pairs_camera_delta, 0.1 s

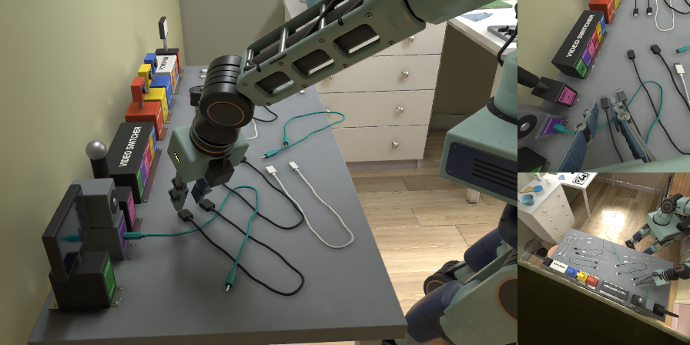R -118 39 817, -30 48 82, 83 -30 47, 26. Base. Camera 1313, -2 -86 -51

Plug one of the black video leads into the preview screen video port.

position x=+8 y=+3 z=+6 rotation rx=-2.7 ry=+2.2 rz=-0.6 grip=-1 | base forward=+0 left=+0 turn_left=+0.0
